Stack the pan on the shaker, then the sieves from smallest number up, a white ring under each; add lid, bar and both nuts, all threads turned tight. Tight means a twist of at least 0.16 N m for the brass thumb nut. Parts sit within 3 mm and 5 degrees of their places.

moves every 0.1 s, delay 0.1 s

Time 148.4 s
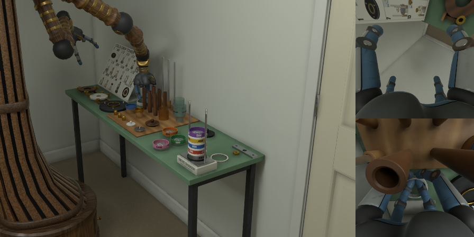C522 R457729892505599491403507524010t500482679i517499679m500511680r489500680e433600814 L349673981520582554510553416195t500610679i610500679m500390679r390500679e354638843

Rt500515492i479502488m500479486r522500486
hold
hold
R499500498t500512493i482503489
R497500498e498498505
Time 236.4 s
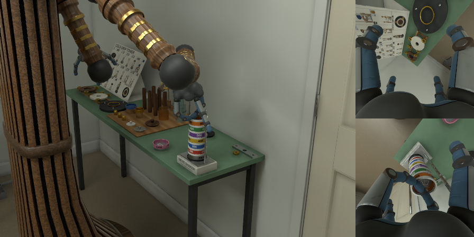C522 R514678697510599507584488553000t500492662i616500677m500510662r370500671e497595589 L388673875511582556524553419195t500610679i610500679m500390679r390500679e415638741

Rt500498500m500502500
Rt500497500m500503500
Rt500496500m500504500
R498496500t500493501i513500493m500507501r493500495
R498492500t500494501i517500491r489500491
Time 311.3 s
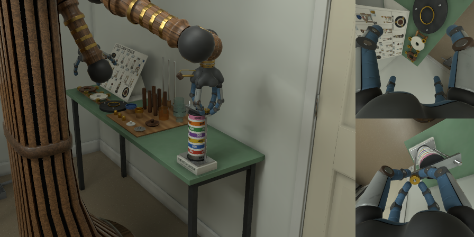C522 R529663689501600499542500591037t500472678i528500678m500528678r472500678e513570589 L388673875510582556524553419195t500610679i610500679m500390679r390500679e415638741

R498498500500449501500
R498499500500450501500
R499499500500450500500e513472508
R499499500500451500500
R498498501500451500500
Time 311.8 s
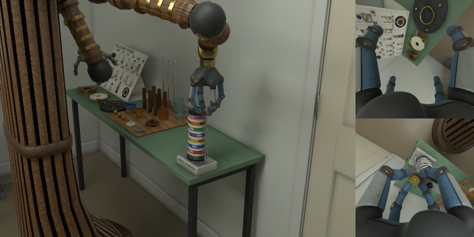C522 R529663689500600499449501586037t500472678i528500678m500528678r472500678e520554594 L388673875511582556524553419195t500610679i610500679m500390679r390500679e415638741

R498499500500451500500e511473510
R499499500500450500500
R499499500500450500500
R499498501500451500500
R498498500500451500500e509474514
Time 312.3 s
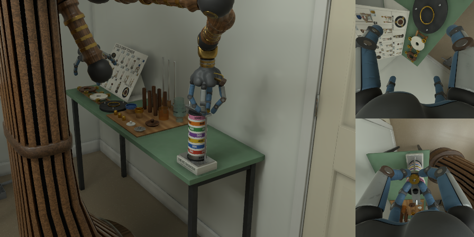C522 R529663689500600500400500508037t500472678i528500678m500528678r472500678e526540600 L388673875511582556524553419195t500610679i610500679m500390679r390500679e415638741

R498499500500451500500
R499499500500451500500
R499499500500451500500t500501500i499500500m500499500r501500500
R499499500500450500500t500504500i496500500m500496500r504500500
R498499500500451500500
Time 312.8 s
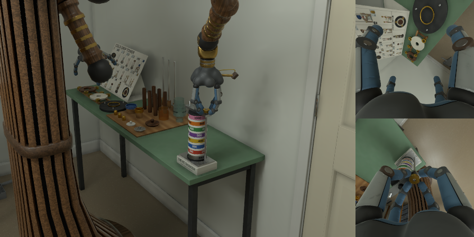C522 R529663689500600500436500423034t500474678i527500678m500527678r474500678e530527608 L388673875511582556524553419195t500610679i610500679m500390679r390500679e415638741

R498499500500466500500t500504500i496500500m500496500r504500500
R499498500500486500500t500499500i496500500m500496500r504500500
Rt500499500i500499500m500496500r504500500
R498499500m500496500r500499500
R498499500500506500500t500501499i498499499m500499499r502500499e501501503
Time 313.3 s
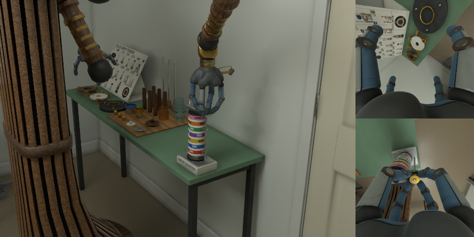C522 R529663689500600500462500407028t500474679i525500679m500522679r477500679e531524611 L388673875511582556524553419195t500610679i610500679m500390679r390500679e415638741

R499499501500514500500t500506498i490500496m500492496r509500496
R499499501500527500500t500511495i483500492m500486492r516500492
R498499501500541500500t500513494i481501490m500482490r520499489
R499499500500548500500m499482490r519498489
R499499500500549500500
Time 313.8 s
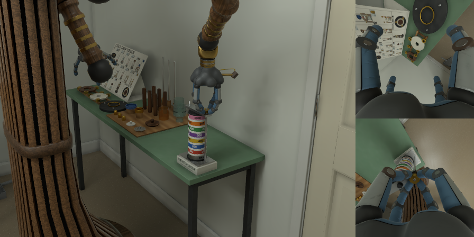C522 R529663689500600500417500444024t500477678i522499678m501520678r479502678e529531606 L388673875511582556524553419195t500610679i610500679m500390679r390500679e415638741

R499499500500549499500r518497490e494520486
R499499500500550499500m499483491r519496490
R499499500500550500500
R499499499500550500500
R499499499500549500500
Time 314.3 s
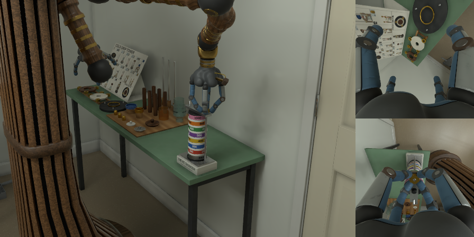C522 R529663690500600500407500536024t500477678i522500678m500521678r478502679e524544597 L388673876511582556524553419195t500610679i610500679m500390679r390500679e415638741

R499499499500549500500e492522491
R498499499499550500500
R498499499499550500500
R498499499500549500500i483502490r519495489
R498499499500550500500
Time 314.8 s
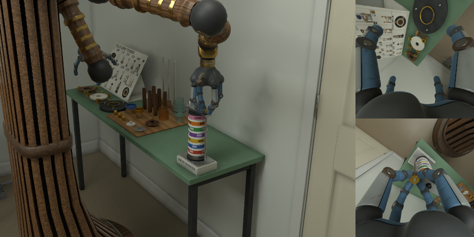C522 R529663690500600500475500597024t500477678i522500678m500521678r478501679e518558592 L389673876511582556524553418195t500610679i610500679m500390679r390500679e415638741

R498499499500551500500e488528495
R498499499500551500500
R497499499499552500500
R497498499499552500500e486531498
R497499499500552500500
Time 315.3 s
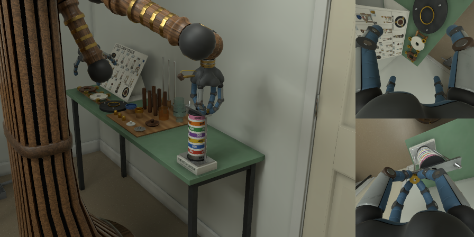C522 R529663690500600500567500574024t500477678i522501678m500521678r479501679e510575589 L389673875511582556524553419195t500610679i610500679m500390679r390500679e415638741

R497499499500552500500
R497498500500552500500e484532502
R497498500500551500500
R497498500500551500500
R497498500500552500500e479535508
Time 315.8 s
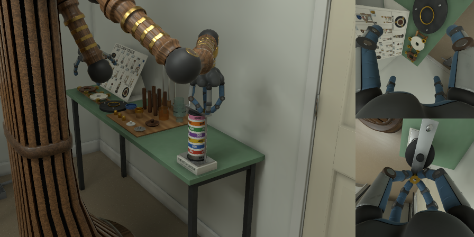C522 R529663689500600500599500484024t500477678i522501678m500521678r479501678e499594589 L389673875511582556524553419195t500610679i610500679m500390679r390500679e415638741

R497498500500553500500
R497498500499554500500e478536514
R497498501499554500500
R497498501500554500500t500508496i486501493m499487493r514497493e476537520
R498498501500554499500t500503499i495500498m500496498r505499498
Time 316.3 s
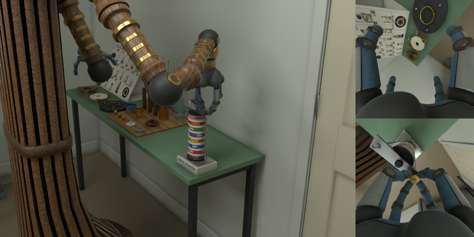C522 R529663689499600500537501407024t500477678i522501678m500521678r479500678e485615597 L389673875511582556524553419195t500610679i610500679m500390679r390500679e415638741

R498498501499551499500t500499500i501500500m500501500r499500500e477533524
R498498501499531500500m500502500
R498499501500510500500t500499499i502501499r499500499
Rt500498500i502501500m500502500r498500500
Rt500497500i503500500m500503500r497500500
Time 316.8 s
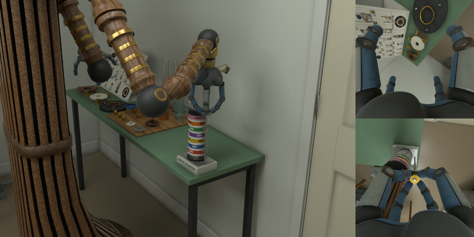C522 R529663689500600500489500401029t500474678i525501678m500523678r477501678e478624604 L388673875511582556524553419195t500610679i610500679m500390679r390500679e415638741

R499499500499498499500t500498500m500504500r496500500
R499499501499492499500m500504500
R498500501500483500500r498499500e516482488
R498500500500468500500r498499500e524470480
R499499500500455500500i501499500
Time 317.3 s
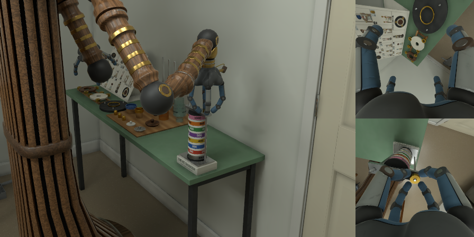C522 R529663689501600499517499401036t500472678i527501679m500527678r473500678e484616599 L388673875511582556524553419195t500610679i610500679m500390679r390500679e415638741

R499499500500449500500e527463482
R499499500500448501500
R498498500501448501500
R498498500501449501500e523464489
R498499500500449500500
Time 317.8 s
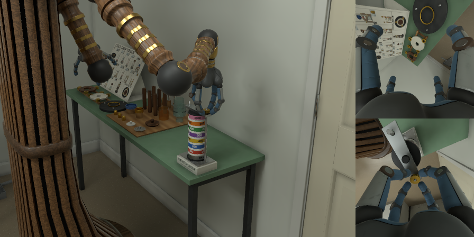C522 R529663689500600500592500460036t500472678i528500679m500528678r472500678e498596590 L388673875511582556524553419195t500610679i610500679m500390679r390500679e415638741

R499499500500448500500
R499499501501448500500e521463497
R499499500500449501500
R498498500500449501500
R499498500500448500500
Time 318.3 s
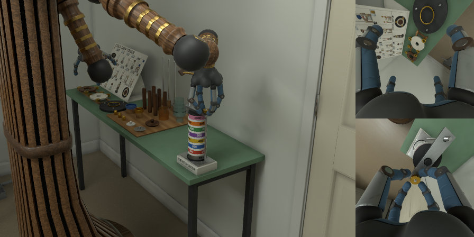C522 R529663689500600499584500555036t500472678i528500679m500528678r472500678e509577589 L388673875511582556524553419195t500610679i610500679m500390679r390500679e415638741

R499499500500448500500e517468504
R499499500500449500500
R498499500500449500500
R498499500500448500500e515468508
R499498501500449501500
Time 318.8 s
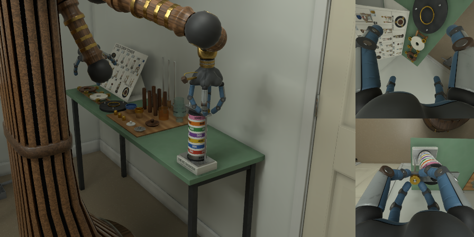C522 R529664689501600500499500600036t500472678i528500679m500528678r472500678e518560592 L388673875511582556524553419195t500610679i610500679m500390679r390500679e415638741

R499498501500451501500t500501500i498500500m500499500r501500500
R498499501500451500500t500504500i496500500m500496500r504500500
R498499500500452500500i496500500
R499499500500468500500t500504500i495500500m500496500r504500500
R499499500500488500500t500499500i495500500m500496500r504500500
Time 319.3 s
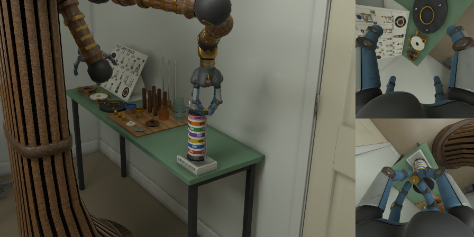C522 R529663689500600499425500566028t500476679i524500679m500524679r475500679e523547596 L388673875511582556524553419195t500610679i610500679m500390679r390500679e415638741

Ri495500500m500496500r504500500
Ri498500500m499500500r499500500
Rt500505499i494500497m500494497r506500497
Rt500510496i487500493m500487493r514500493
Rt500512494i484500490m500484491r517500491
Rt500510495
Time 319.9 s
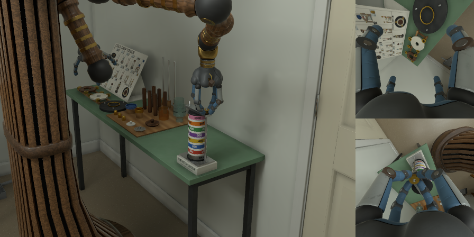C522 R529664689500600500424500565024t500478678i521500678m500521678r477500678e523547597 L388673875511582556524553419195t500610679i610500679m500390679r390500679e415638741

hold
hold
R498498500500508500500i484501492m500485492e500501500
R498497500500518500500
R498498500500531500500t500510495i484501491m500484491r517500491
R498498500500543500500t500511494i483501490m500483490r518500490
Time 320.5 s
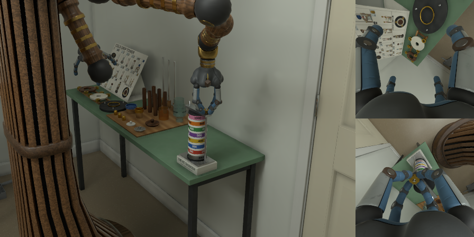C522 R529664689500600500444500583024t500478678i521499678m500521678r477500678e522551595 L389673876511582556524553419195t500610679i610500679m500390679r390500679e415638741

R498497499500548499500
R498498499500549499500e489525492
R498498500500549500500
R498497500500549500500
R498497499500550500500
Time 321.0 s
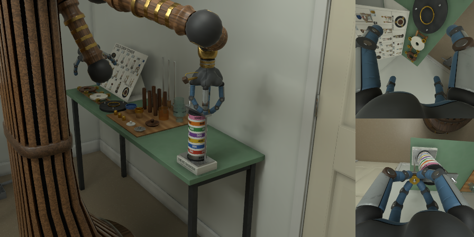C522 R529664690500600500533500594024t500479677i520500678m500522678r477501678e514566590 L388673875511582556524553419195t500610679i610500679m500390679r390500679e415638741

R498498499500550500500e486528495
R498497499500549500500m499481490
R498497499499549500500
R498498499499549500500
R498497499500548500500e484529502
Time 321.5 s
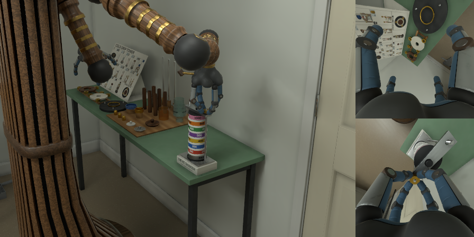C522 R529664690500600500596500528024t500479677i521500678m501522678r478501678e505583588 L388673875511582556524553419195t500610679i610500679m500390679r390500679e415638741

R498497499500541500500
R498498499499533499500
R498497499499530499500
R498497499500529500500i481502490m497481490r516498491e490517504
R498497499500529500500
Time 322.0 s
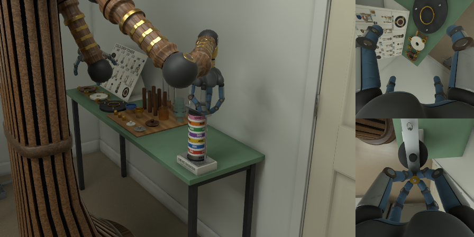C522 R529664689500600500593500462024t500479677i522499678m503522678r479502678e498596590 L388673875511582556524553419195t500610679i610500679m500390679r390500679e415638741

R498497499500529500500i481504490m495482490r516496491
R498497499500530500500
R498497500499528500500i481506490m493482490e497509505
R498497500499521500500e506495501
R498498499499514500500t501511495i481508489m491482490r515494492e506494499
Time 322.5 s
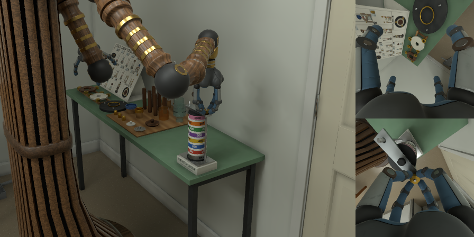C522 R529664690500600500563500422024t500478678i522497679m505521678r479504678e494602592 L388673875511582556524553419195t500610679i610500679m500390679r390500679e415638741

R498498499500511500500t501510495i481509489m490482490r515492492
R497497499500510499500t501511495i482511490m489482490r515490492
R498499500500496500500t501510494i481512489r516490491
Rt501511494i481507490r516489491
Rt501512494i482502490m496484491
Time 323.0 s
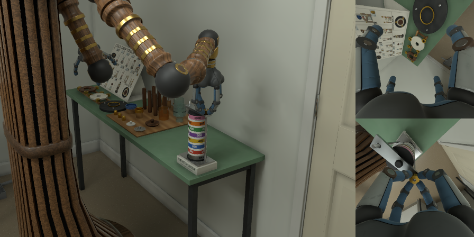C522 R529664689500600501559501419023t500477678i521505678m497520677r478502678e494602591 L388673875511582556524553419195t500610679i610500679m500390679r390500679e415638741

Rt501513494i483499491m499485492r516491491
Rt501513494m500485492
R498499500t501513493i483499491
hold
R498499501t501513493i483498491m501485492
hold
R498499500
hold
Rt501514493i483497491m501487493
hold
Rt501510495i488498494m501491495r511496494
Rt500503499i496500499m500497499r503498499
Rt500499500i501500500m500501500r499500500
Rt500499500m500501500r499499500
Rt500498499i502500499m500501499r498499499
Rt500498499i502500499m500502499r498499499
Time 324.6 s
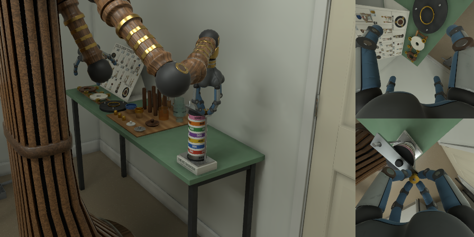C522 R529663689500600501559501419028t500474679i523503679m498522678r476502679e494602591 L388673875511582556524553419195t500610679i610500679m500390679r390500679e415638741

Rt500495500i506499500m500506500r495499500
Rt500497501i506498501m501507501
Rt500498500m502506501
Ri502498500m502503501
Ri501499500r499500501
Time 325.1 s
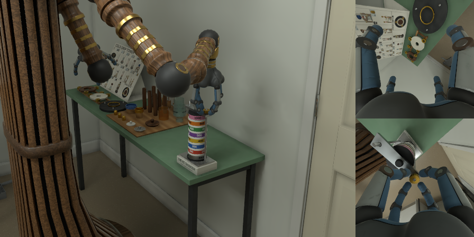C522 R529663689500600500559501419039t500470679i529501679m500529678r471501678e494602591 L388673875511582556524553419195t500610679i610500679m500390679r390500679e415638741

hold
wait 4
R497499501499492499500
R495499502499482499500
R496499502500467500500
R498499500500454500500e521467494
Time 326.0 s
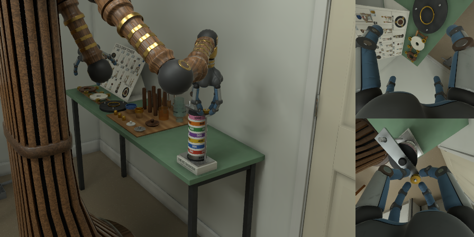C522 R528663690500600500579499439040t500470678i529500679m500529679r470501679e498597591 L388673875511582556524553419195t500610679i610500679m500390679r390500679e415638741

R498499500500448500500
R498498500500447500500t500502500i498500500m500498500r504499499
R499498500500448501500t500504500i495500500m500496500r506499499e521464499
R499499500500451501500t500504500m500496500r505500500
R499499500500470500500t500504500i495500500m500495500r504500500
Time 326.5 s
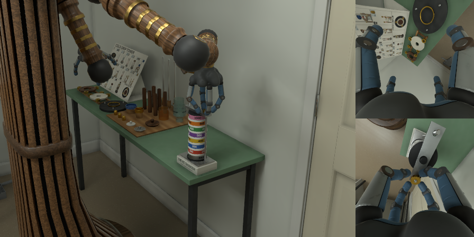C522 R528663689500600499595500533033t500474678i526500679m500527679r475500679e509577589 L388673875511582556524553419195t500610679i610500679m500390679r390500679e415638741

R498499501500490500500t500504500i495500500m500495500r505500500
Rt500504500i495500500m500500499r501500500
Rt500504500i495500500m500500499
R498499500t500504500i499500499r500500499
Rt500504500i500499499
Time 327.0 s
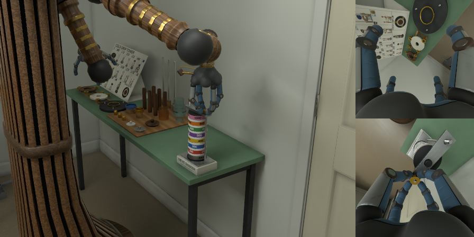C522 R528663690500600499591500541027t500480679i522501679m500526679r475500679e510576589 L388673875511582556524553419195t500610679i610500679m500390679r390500679e415638741

Rt500502499i494499497m500496498r506500497
Rt500506496i486500494m500488494r514500494
Rt500508495i484500493m500485493r516500493
hold
R499499500500501500500t500507496m500487494
R499499500500508500500
R500499499500517500500i486501493
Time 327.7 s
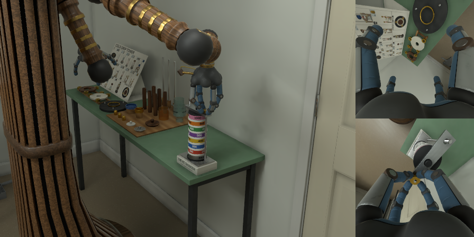C522 R528663690500600500593500536024t500481678i520499679m500524678r477500679e509577589 L388673875511582556524553419195t500610679i610500679m500390679r390500679e415638741

R500499500500531500500i485502492e490519499
R499499500500542499500t500509495i483504491m497487493
R499499499500541499500t500510494i482507490m494485492r516497491e486525501
R500499499500535500500t500510494i481510489m491483491r518495490
R500498499500531500500t500510494i481513489m490482490r518492490
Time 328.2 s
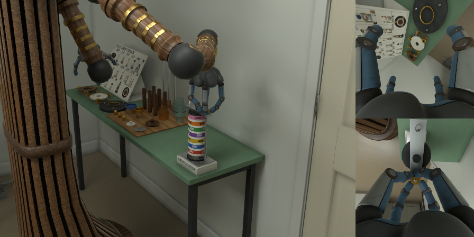C522 R528664690500600500596501472023t500481677i519492678m505524678r479505678e502589589 L388673875511582556524553419195t500610679i610500679m500390679r390500679e415638741

R500498499499529499500i481517489m490482491r517491491
R500499499499523499500i481518489r518489490
R499499498499515500500m488482491r518495490
R499499498500511500500e498504501
R499499498500511499500t501509495i482515489m486482490r519494490
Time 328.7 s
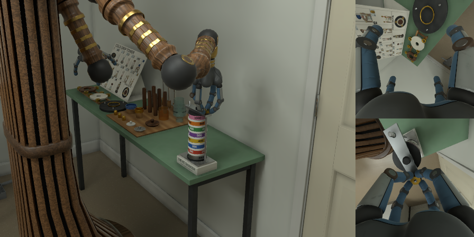C522 R528663690500600500580501440023t500482677i519494678m502525678r478501678e498596590 L388673876511582556524553419195t500610679i610500679m500390679r390500679e415638741

R500499498499512499500
R499499500500498500500t501509496i481516489m493481490r517496491
Rt501508496m494480489r514501492
Rt501507496r514503492
hold
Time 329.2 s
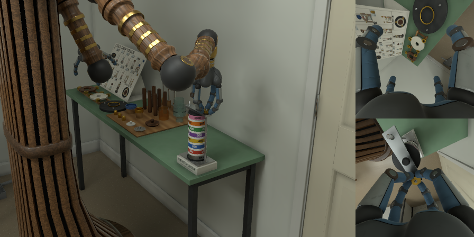C522 R528663690500600501579501439024t500483677i519496678m499526679r480494677e498597590 L388673875511582556524553419195t500610679i610500679m500390679r390500679e415638741

hold
R499499500500500500500t501507496r514504492
hold
Rt501506497m497478488r514505492
Rt501506497r515505492
R499499500500500500500t501505497r515506492
Rt501505497
